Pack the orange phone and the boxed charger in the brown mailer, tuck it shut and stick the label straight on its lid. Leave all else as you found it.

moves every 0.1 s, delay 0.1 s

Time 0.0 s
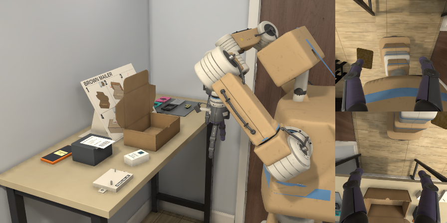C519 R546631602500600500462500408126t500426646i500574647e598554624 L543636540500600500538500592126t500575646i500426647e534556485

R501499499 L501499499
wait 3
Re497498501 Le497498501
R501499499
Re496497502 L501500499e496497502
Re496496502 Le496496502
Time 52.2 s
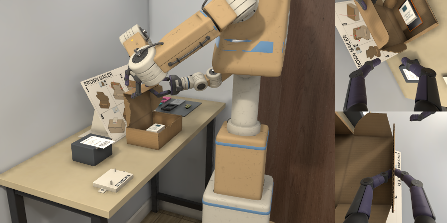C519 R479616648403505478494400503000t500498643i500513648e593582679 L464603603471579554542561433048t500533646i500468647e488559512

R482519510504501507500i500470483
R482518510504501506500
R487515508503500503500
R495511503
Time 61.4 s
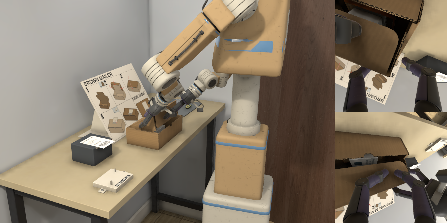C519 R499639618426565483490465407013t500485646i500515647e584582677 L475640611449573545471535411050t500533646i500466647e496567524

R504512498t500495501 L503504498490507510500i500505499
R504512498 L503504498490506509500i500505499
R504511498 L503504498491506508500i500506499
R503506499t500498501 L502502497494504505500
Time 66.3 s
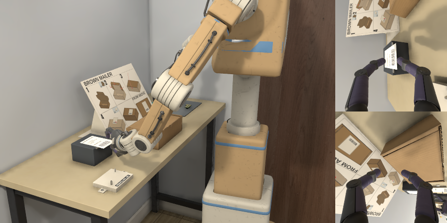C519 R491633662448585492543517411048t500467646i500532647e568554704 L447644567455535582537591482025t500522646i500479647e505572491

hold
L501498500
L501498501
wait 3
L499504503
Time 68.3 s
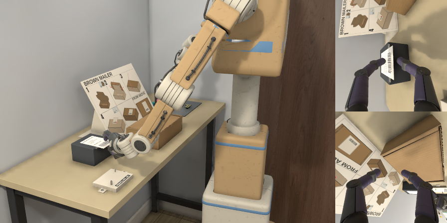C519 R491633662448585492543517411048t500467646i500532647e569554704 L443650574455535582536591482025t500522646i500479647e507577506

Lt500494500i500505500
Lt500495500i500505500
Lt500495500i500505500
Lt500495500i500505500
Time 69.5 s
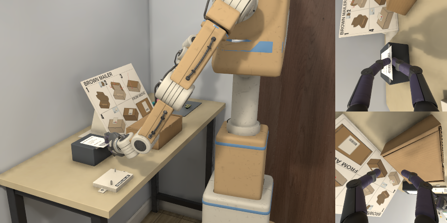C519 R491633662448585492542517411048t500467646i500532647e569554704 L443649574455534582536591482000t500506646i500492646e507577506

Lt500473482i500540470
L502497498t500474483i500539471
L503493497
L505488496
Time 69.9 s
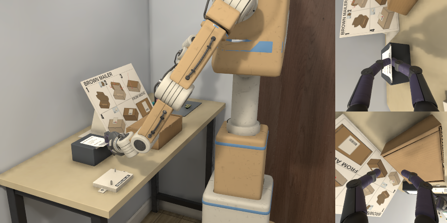C519 R491633662448585492543517411048t500467646i500532647e569554704 L443649574454534582536592482000t500504644i500493646e507577506

R501498499 L507485495t500475484i500539471
L507480496t500478486i500537474
L508476496t500480488i500533478e489483476
L511473495t500485492i500527484
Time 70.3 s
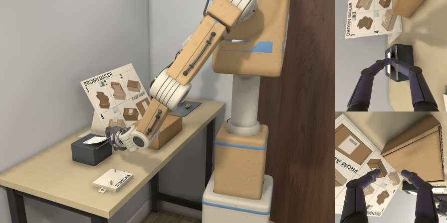C519 R491632662448585492543517411048t500467646i500532647e569554704 L445642573454535582536591481000t500504644i500493646e504572495

L514471493t500482490i500531480
L519473498t500479487i500535476
L524477508t500477485i500538473
L529486524502501500500t500475484i500539471
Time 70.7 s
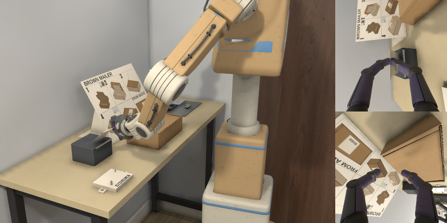C519 R491633662448585492543517411048t500467646i500532647e568554704 L452631572454535582536591481000t500504644i500493646e501564482

L533494540t500478486i500537474
L536498550502500500500t500483491i500530482e503519529
L538499553t500489494i500522488
L538498553t500490496i500520490
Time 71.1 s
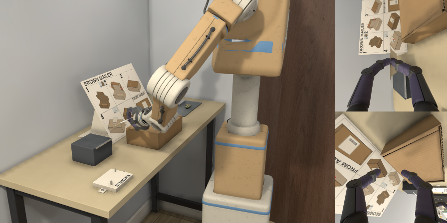C519 R491633662448585492543517411048t500467646i500532647e568554704 L466629590455533583537592483000t500504644i500494646e503568487

L537498551500500499500t500490495
L539498551t500488494i500522488e513518542
L539497551499499499500e515515544
L538500549497499498500t500485492i500526485e519514545
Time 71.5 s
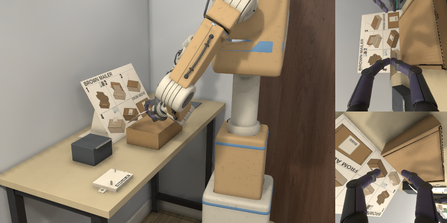C519 R491633662448585492542517411048t500467646i500532647e568554704 L482629612455534583538591483000t500505645i500493646e508577504

L539505549496499496500t500488494i500522488e523511548
L531506537497499496500t500485492i500526485e519507539
L516502517t500482490i500530481
L504500501t500480488i500533478
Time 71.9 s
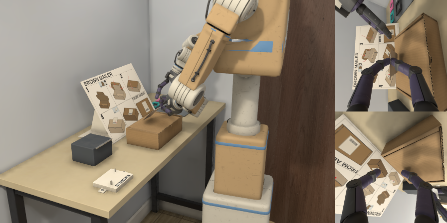C519 R491633662448585491543517411048t500467646i500532647e568554704 L496631631455539580542589480000t500505645i500494646e516582522

Lt500485491i500526484
Lt500490495i500520490
hold
R500499499 L501499500i500520489
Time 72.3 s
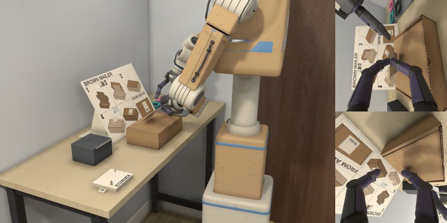C519 R491633662448585492543517411048t500467646i500532647e568554704 L496631630455539580542588480000t500505645i500494646e517582523

R493502493 L501505499
R486505486 L501512498
R483506483 L501515498
R483506483 L501515499
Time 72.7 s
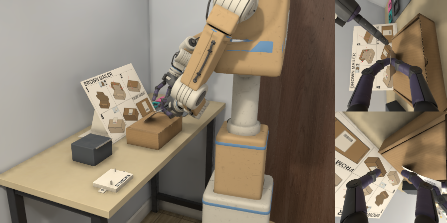C519 R487635659448585491543517411048t500467646i500532647e565556702 L496635631455539580542589480000t500505645i500494646e518583524

R483506483 L501515499
R484505484 L501514498
R491502489 L502508499
R498500496
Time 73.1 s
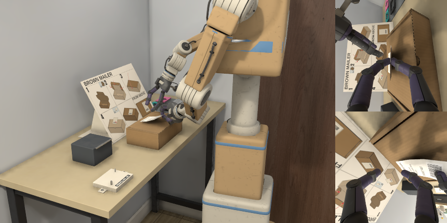C519 R480638652448585491543517411048t500467646i500532647e558560695 L496641631455539580542589480000t500505645i500494646e522584527

hold
L501498499499500500500
hold
L500499498
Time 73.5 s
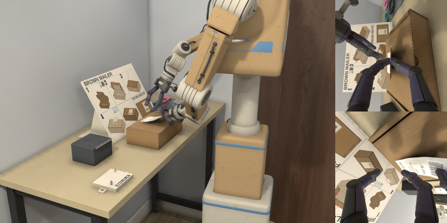C519 R480638652448585492542517411048t500467646i500532647e557560694 L496642631455540580542588479000t500505645i500494646e523584528

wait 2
R501498498
L501499498
R500498498
hold
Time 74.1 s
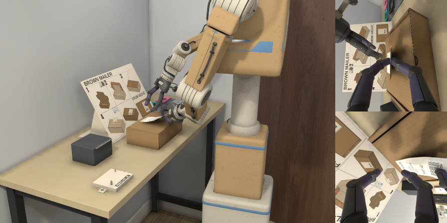C519 R480638652448585492543517411048t500467646i500532647e557560694 L496642630455540580542588479000t500505645i500494646e523584528

L500498498
R501498499
R499500497 L500499499
R496505493 L500499501501499500500
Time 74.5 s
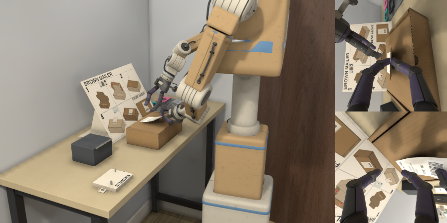C519 R479638652448585492542517411048t500467646i500532647e557560694 L496642630455540580542588479000t500505645i500494646e522584527

R494509489 L500498502
R494510489 L500498502500498500500
R495509491
R498508495
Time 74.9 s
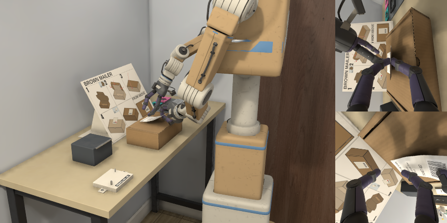C519 R476642648448585491543517411048t500467646i500532647e554562690 L496642632454540579543588481000t500505645i500494646e524584529

R500509498
R501508498
R501508499
R501510500
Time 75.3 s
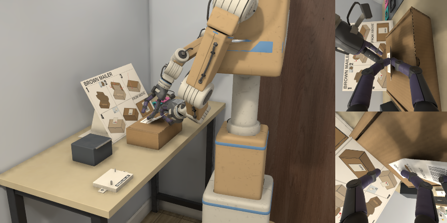C519 R476645647448585491543517411046t500467646i500530645e554564688 L495642631453540579543588481000t500505645i500494646e524584529

R501511501i500504502 Lt500486493i500524486
Lt500483491i500528482
Ri500507505 Lt500481489i500532479
Ri500509505 Lt500478487i500535475
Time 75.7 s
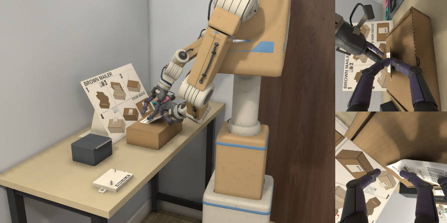C519 R476646646448585489543515411043t500467646i500527643e554564687 L495642631453540579543588481000t500505645i500494646e524583530

Ri500510506 Lt500476484i500538471
Ri500511506 Lt500475483i500539469
R501509503i500512506 Lt500487493i500522487
Ri500513506 Lt500501500i500500501
R501510503503501500500i500514506 Lt500503500i500498500
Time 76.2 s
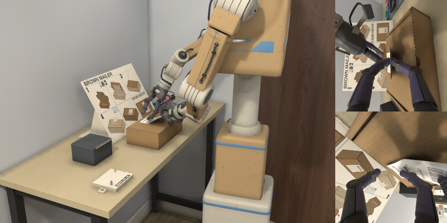C519 R476646646448585489543515411043t500467646i500528644e554564687 L495642631453540579543588481000t500504645i500494646e524583530

Ri500515506 Lt500504500i500496500
Lt500509500i500491499
Ri500516506 Lt500510500i500491500
Ri500517506 Lt500509500
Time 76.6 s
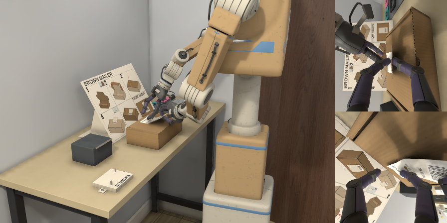C519 R476646647448584489543515411044t500467646i500528645e554564687 L495642631453540579543588481003t500511645i500490646e524583530

Ri500518506 Lt500506500
Ri500519505 L502499499
Ri500520505 L506499498t500501500
Ri500521504 L509499496t500499500
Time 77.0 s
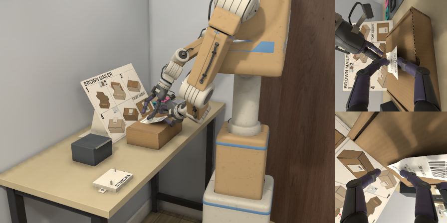C519 R476645647448584489543515411044t500467646i500528646e554564688 L496642631453540579542589481020t500521646i500484646e524584529

Ri500522504 L511499495t500497500
L513499494t500496499
Ri500521504 L515500494t500495499
R501512499i500521504 L517499493t500495498
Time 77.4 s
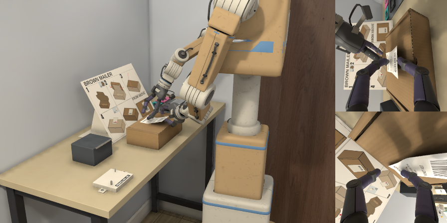C519 R476645647448585488543514411046t500467646i500531646e554564688 L497642630452539579542589481020t500521647i500484646e525584528

L517498493t500495498
Ri500516503 L514499495
Ri500514503
Ri500513503 Lt500496497
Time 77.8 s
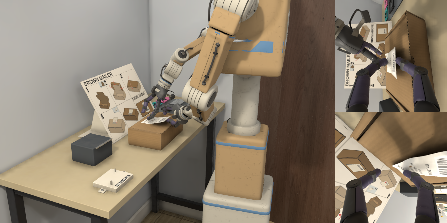C519 R476645647448585488543514411053t500467646i500537647e554564688 L500642629452539579542589481017t500518647i500484646e527585527

Ri500512503 L509498497
Ri500510503
Ri500510503 Lt500501501
Ri500510503
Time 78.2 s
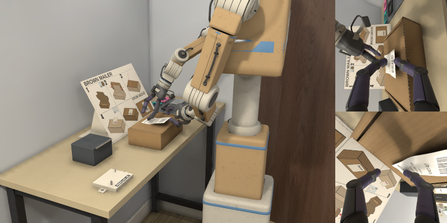C519 R476645647448584488543514411052t500467646i500536647e554564687 L503642628454540579542588481013t500514644i500484646e527585526

Ri500509503 Lt500502501
L497500501
Ri500508503 L496500501t500501500
hold
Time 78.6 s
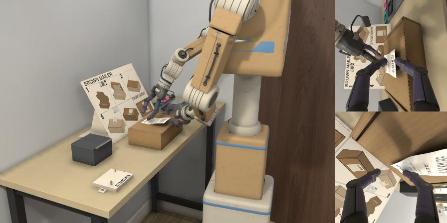C519 R476645646448584488543514411051t500467646i500535647e554564687 L503642628454540579543588481015t500516646i500484646e527585526

Ri500507503
hold
Ri500507503
R501509503i500506503 L501498495t500511500i500490500e495499496
R501500503 L504494484t500516500i500484500
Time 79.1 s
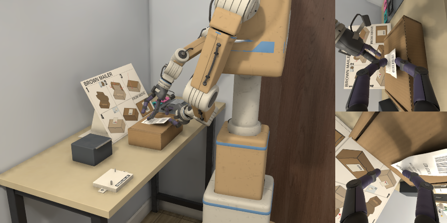C519 R476645646448584488543514411050t500467646i500534647e554564687 L502642628454540579543588481016t500516646i500484646e527585526

R504494500i500505503 L503489472
R512491494503499500500 L499484464
R519492487502498501500i500501500e505498506 L494480460
R522497485501498501500i500494498 L490479459
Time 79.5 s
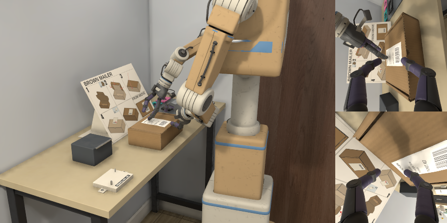C519 R479643646448585490543516411055t500467646i500540650e555563690 L502637616454541579543588480047t500532646i500469646e520584511

R519503487501498500500i500493497 L487479457e479486459
R510510492 L486480458e481483460
R503512497 L487482464e486484466
R501507499 L493490481
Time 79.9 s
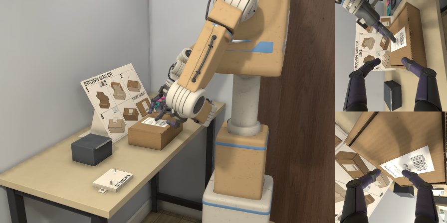C519 R485645641448585490545517412049t500467646i500533647e557564689 L497630600454541579543588480048t500532646i500468646e514579497

R501505502i500501501 L498496494
hold
R501502503i500503502
R501497503i500503502
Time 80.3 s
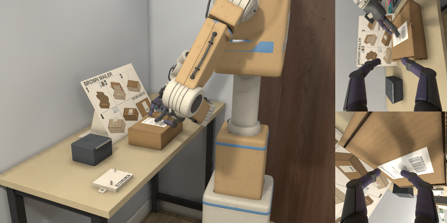C519 R485646641448585489545516412046t500467646i500530645e557565689 L496627595454540579543588481048t500532646i500468646e512577492

R504492501i500503502
R512490496
R519492492
R521498491i500499500
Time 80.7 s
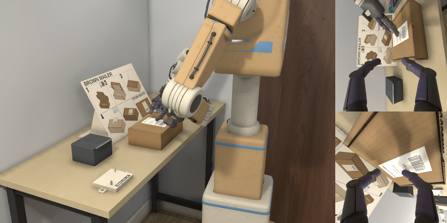C519 R487643640449585490545517412049t500467646i500533647e558564691 L495627596454540579543588481048t500532646i500468646e512577492

R518505491i500499499
R510511495
R503511498
R501506500
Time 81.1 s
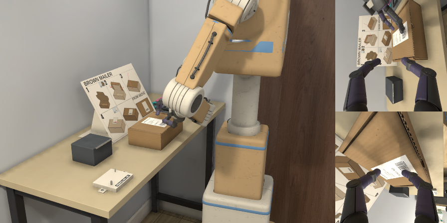C519 R493645637448585490545517412048t500467646i500532647e561566691 L496627595454540579543588481048t500532646i500468646e512577492

hold
R500504502i500502502
R500500502i500503503
R501492502
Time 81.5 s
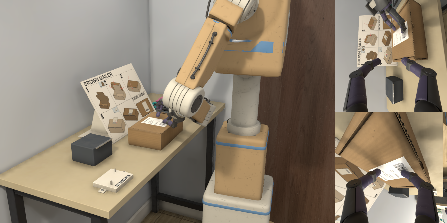C519 R493646637448585489545516412046t500467646i500530645e561566691 L495627595454540579543588481048t500532646i500468646e512577492

R503482505i500503502
R507472512
R515468522i500499499
R522468533
